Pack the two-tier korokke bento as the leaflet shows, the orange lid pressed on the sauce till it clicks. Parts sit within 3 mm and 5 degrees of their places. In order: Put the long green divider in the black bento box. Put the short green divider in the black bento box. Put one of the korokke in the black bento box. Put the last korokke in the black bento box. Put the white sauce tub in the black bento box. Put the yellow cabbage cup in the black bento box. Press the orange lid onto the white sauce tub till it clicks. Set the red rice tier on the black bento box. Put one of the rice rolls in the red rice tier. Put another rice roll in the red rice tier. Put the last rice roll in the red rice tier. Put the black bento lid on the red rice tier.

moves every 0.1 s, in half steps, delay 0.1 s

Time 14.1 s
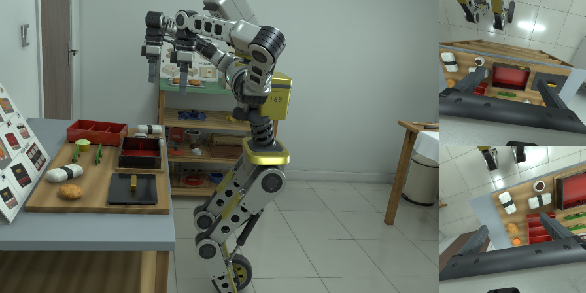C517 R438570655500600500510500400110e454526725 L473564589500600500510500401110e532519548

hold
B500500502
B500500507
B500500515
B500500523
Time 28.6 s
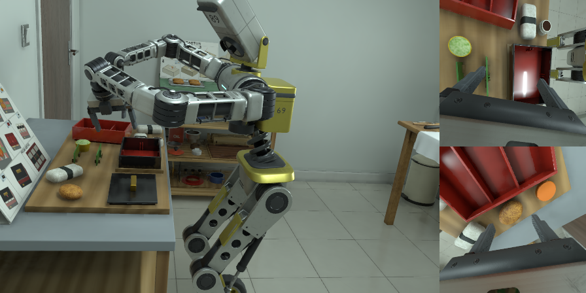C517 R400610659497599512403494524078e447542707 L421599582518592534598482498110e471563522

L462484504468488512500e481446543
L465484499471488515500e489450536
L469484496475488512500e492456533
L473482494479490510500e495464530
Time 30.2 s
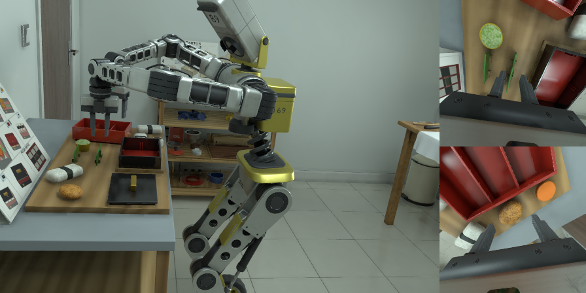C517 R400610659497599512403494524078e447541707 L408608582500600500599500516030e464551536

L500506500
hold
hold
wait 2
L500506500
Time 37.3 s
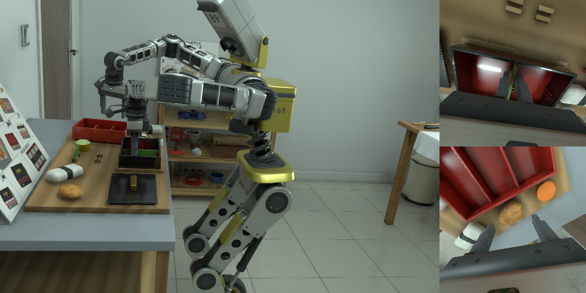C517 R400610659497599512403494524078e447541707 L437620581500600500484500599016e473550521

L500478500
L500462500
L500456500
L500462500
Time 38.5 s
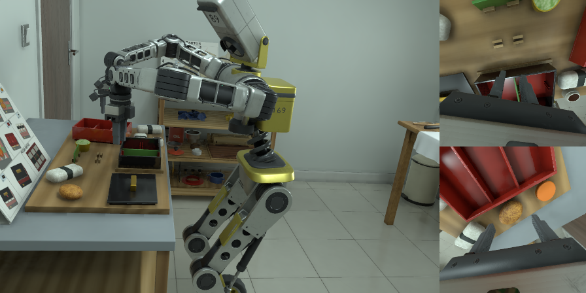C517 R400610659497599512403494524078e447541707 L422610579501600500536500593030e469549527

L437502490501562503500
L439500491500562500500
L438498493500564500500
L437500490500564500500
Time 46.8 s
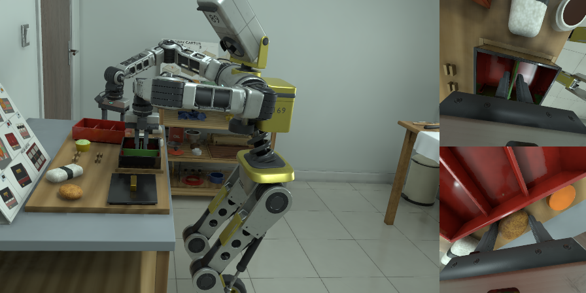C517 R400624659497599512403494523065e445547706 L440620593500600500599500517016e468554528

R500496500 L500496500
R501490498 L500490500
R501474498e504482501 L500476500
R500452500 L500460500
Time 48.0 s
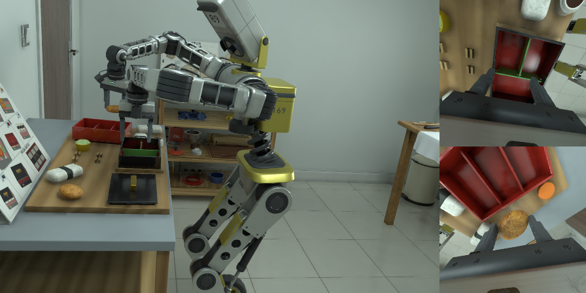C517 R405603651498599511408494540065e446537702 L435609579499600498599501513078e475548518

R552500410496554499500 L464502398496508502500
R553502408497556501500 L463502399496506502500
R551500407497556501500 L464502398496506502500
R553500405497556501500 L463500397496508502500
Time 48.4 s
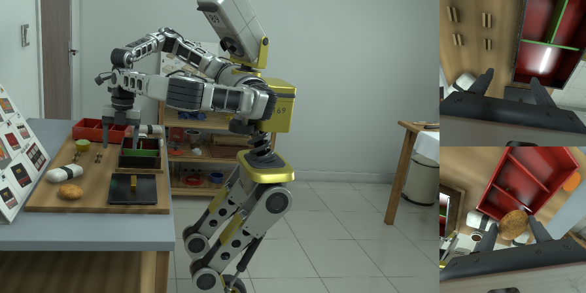C517 R417603631502600509432495573065e443534689 L427609557497600496600503507078e483551509

R553500408497558498500e494480429 L463500399496508502500
R553500408497558498500 L463502399494508501500
R551500407498556499500 L464502398493506503500
R551500407499556497500 L463502399495506504500
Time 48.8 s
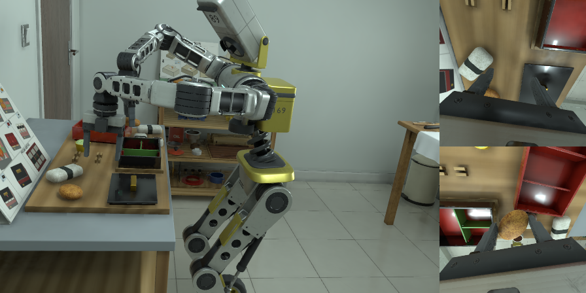C517 R427603613505600506464496593065e442530677 L421609537496600494600504502078e486552506

R553502408499556497500 L464500402496508502500e504498498
R551506407501556498500 L467500409496508502500
R549508410501554498500 L473500425496506502500
R549510415499552497500 L480502446
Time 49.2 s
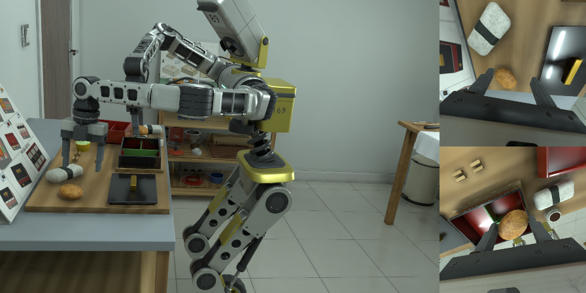C517 R439604593509600504505496600065e444529659 L413610515494599491600506496078e487552505

R543510428501546496500 L486500470497502501500
R534508441502536497500 L494498487
R524506456501526498500 L498500496
R516504472500518500500
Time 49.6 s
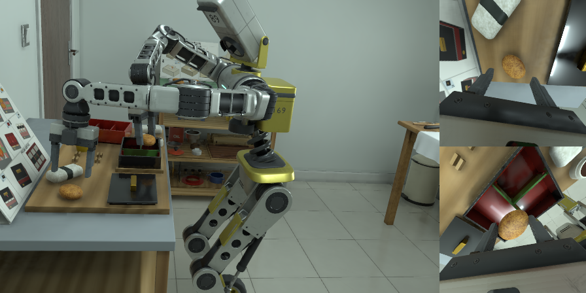C517 R448606576512599502538494592065e448530644 L410610507494599490600506494078e486553506

R507502486498510499500
R503500492
hold
R500500500500500500500
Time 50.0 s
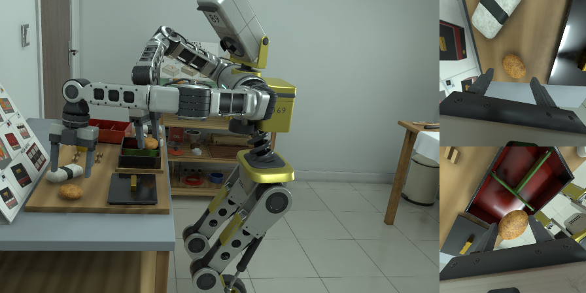C517 R450607572513599500546494589065e449531641 L410610507494599490600506495078e486553506

hold
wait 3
R500508500 L500508500500504500500
R502518501 L500516500500506500500
R502528501 L501526498500504500500
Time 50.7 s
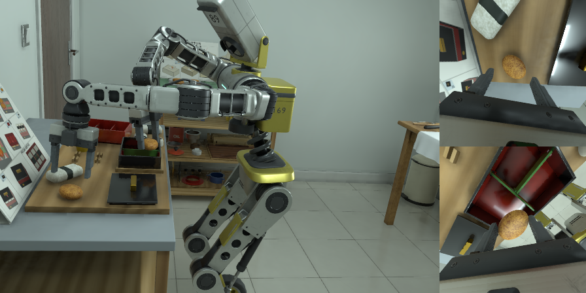C517 R450608572513599500546494589065e449531641 L410611507493599490600506493078e486553506

R500534500 L501532498
R500538500 L500536500
R500538500 L500536500
R500534500 L500532500
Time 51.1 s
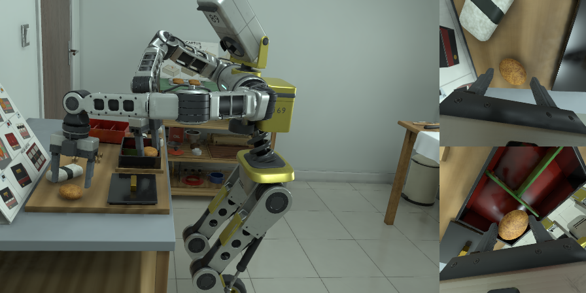C517 R451617572513599500546494589065e448536639 L410619507493599490599506492078e486557506

R500530500 L500528500
R500522500 L500520500
R500512500500500500510 L500510500500500500483
R500504500502500501504
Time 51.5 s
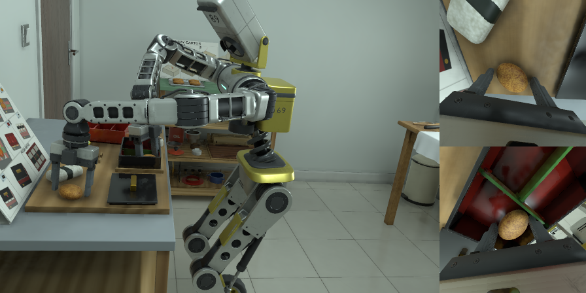C517 R451622572513599500546494589065e447538638 L410623507493599490599506492078e485559506

hold
R500500500
hold
L500498500500500500493
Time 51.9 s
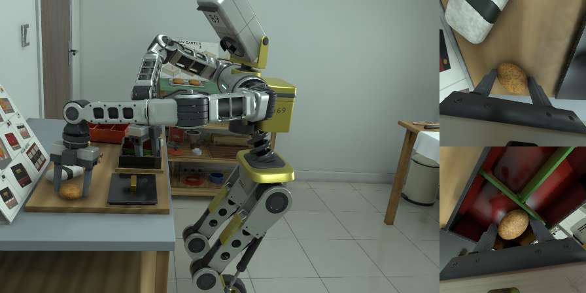C517 R451622572512599501546494589069e448538638 L410623507493599490599506492066e485559506

L500498500500500500504
hold
L500500500
hold
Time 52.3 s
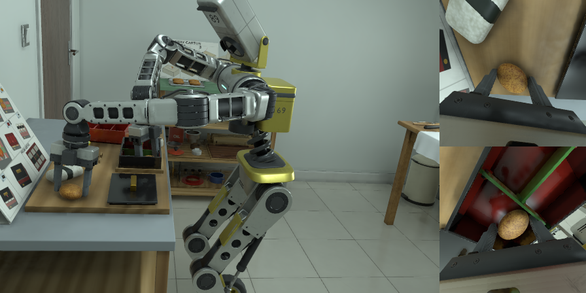C517 R450622572512599501546494589069e448538638 L410623507493599490599506492065e485559506

hold
R499494502 L502494501
R497484501 L501484503
R498464499 L503462507499502502500
R500444500 L508444517500506500500
R501432503 L518436538500512500500
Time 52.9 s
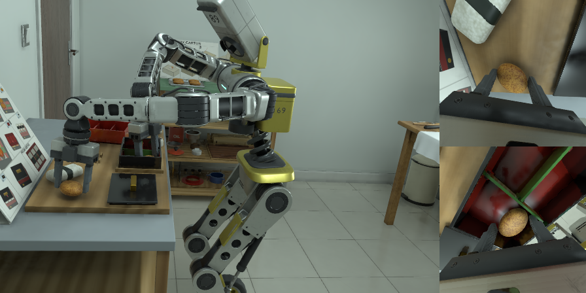C517 R450618572512599501546494589069e448536639 L411620508493599490599506491065e486557505

R501432506500500500491 L525440560500518500500
R500450522499500502500 L533460574501524498500
R500472543499498502500 L539480583501526498500
R500490569499494504500 L540494588501526498500
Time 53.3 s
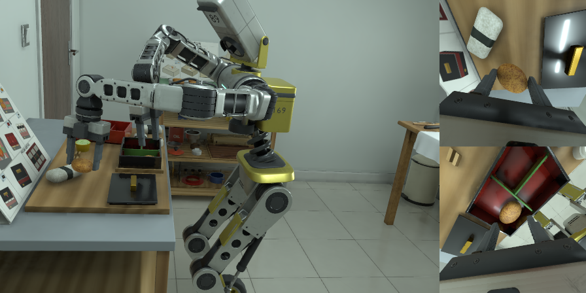C517 R450604574511599500546494589060e449529643 L416608520492599491597506478065e489552503

R498500590498494506500 L538498587501526498500e502488501
R500508603500494507500 L538498587501528498500
R500512605501492506500e503472586 L540500588501528498500
R501516604501492506500 L540502588502528501500
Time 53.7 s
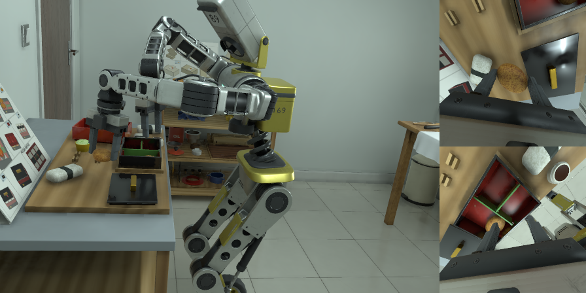C517 R450604593507600500543497590060e448522660 L424607539490599493591506459065e490550503

R500518603500494507500 L537500586502526501500
R500518598501494506500 L534498582500524500500
R500516588501494506500 L534500575500524500500
R499512567 L530500563500520500500
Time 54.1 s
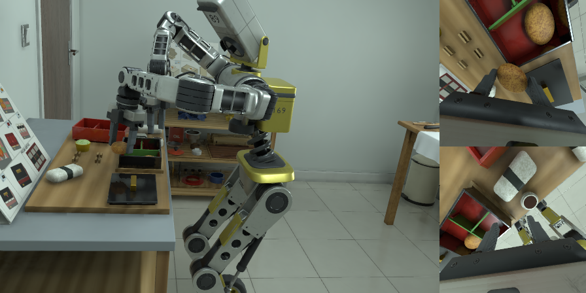C517 R450608615503600500538499593060e449519679 L432607558489599495581506442065e486549506

R502508544501496503500 L522500550501516498500
R500504522 L514500533501510498500
R499502509 L508500520500506500500
L505500511
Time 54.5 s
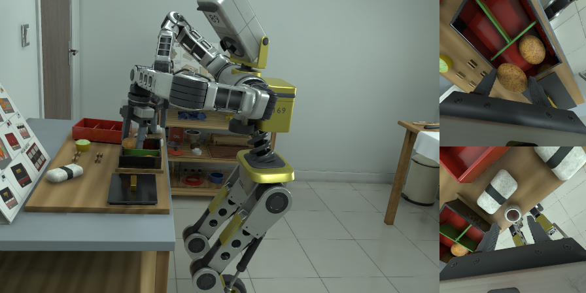C517 R450610626500600499535500594060e451519689 L438607569488599496573506432065e482548510

hold
hold
hold
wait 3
R501508498 L500508500500502500500
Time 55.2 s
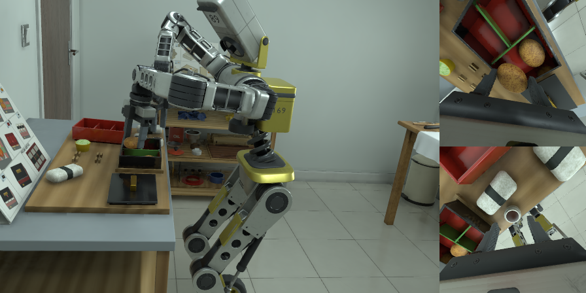C517 R450610626500600500535500594060e451519689 L438607570488599496572506431065e482548511

R501516498 L500518500e501500498
R500526500 L501528498
R500532500 L500532500
R500534500 L500538500
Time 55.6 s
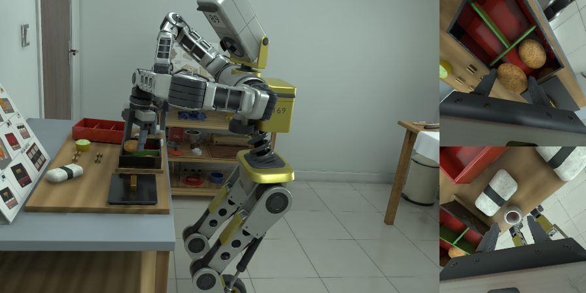C517 R450614626500600500535500594060e449521687 L438611570488599496572506431065e481550511

R500534500 L500538500
R500532500 L500536500
R500528500e486518493 L500528500
R500520500e486522500 L500520500
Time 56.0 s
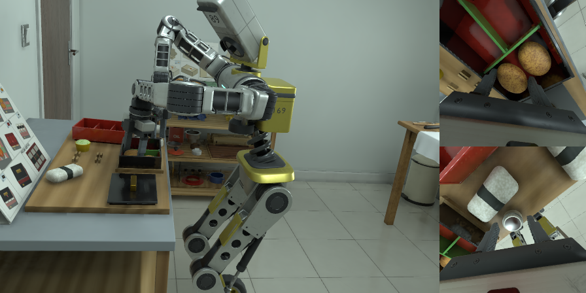C517 R450621626500600500535500594060e446524684 L438619570488599496572506431065e480554511

R500510500500500500479e491518503 L500512500500500500510
Re496510502 L500506500500500500504
L500502500
hold
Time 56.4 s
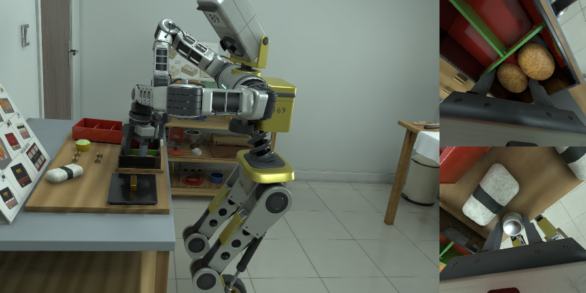C517 R450623626500600500535500594043e445527685 L438622570488599496572506431069e480554511

hold
R500498500500500500494
hold
hold
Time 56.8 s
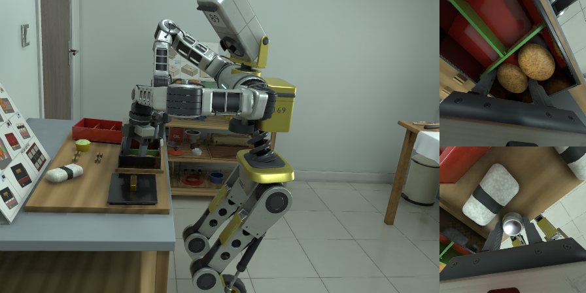C517 R450623626500600500535500594043e445527685 L438622570488599496572506431069e480554511

hold
R500494500 L500494500
R500484500 L502484501
R500464500 L502464501
R500444500 L501448498
